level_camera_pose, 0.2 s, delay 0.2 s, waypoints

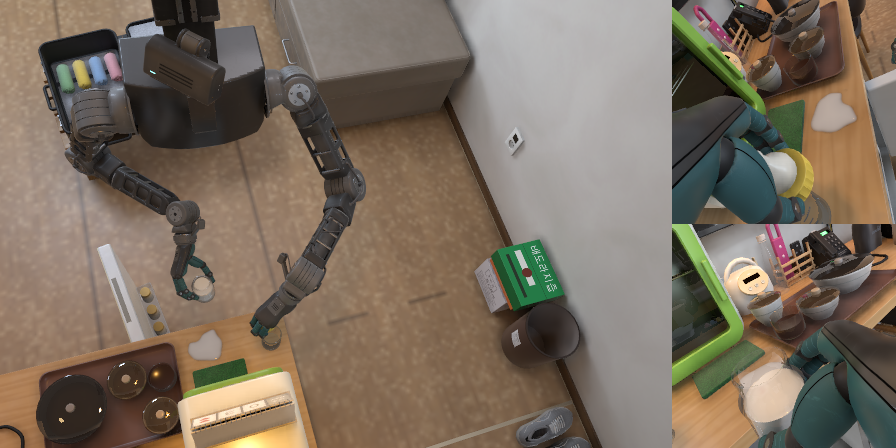R -183 1595 508, 62 60 -51, -63 -1 -78, 51, tips 15 13 124, 21 79 125, 4 80 125, -12 76 122. L 9 1537 409, 1 100 0, 72 -1 69, 46, tips 15 -25 124, 21 -86 126, 4 -87 125, -12 -80 122. Base. Camera 2274, 12 90 41, 99 -13 0
R454899377562560449437499422051t500500500i500500500m500500500r500500500 L502884352501600500572499569046t500500500i500500500m500500500r500500500 B500500500

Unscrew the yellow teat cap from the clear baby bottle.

R461896361565560453442499418037t502540488i499477495m500486496r501495499 L508887330501600499591500541031t504466487i499523497m501515497r500499500
